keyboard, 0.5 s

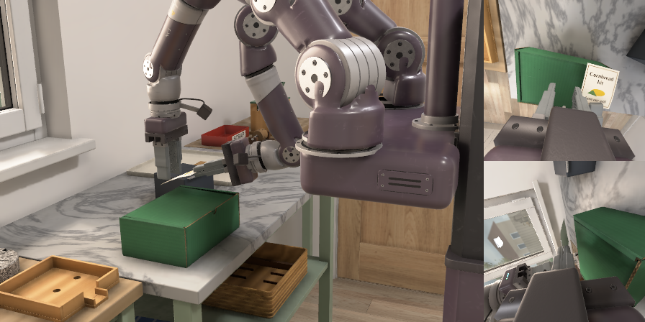R -102 362 1271, -93 26 27, 24 96 -12, 0. L -165 345 1216, 1 100 1, 42 -2 91, 36. Base. Camera 503, -1 26 97, 100 2 0

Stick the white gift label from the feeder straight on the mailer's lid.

R> a3 f5 s75 q3 L> s1
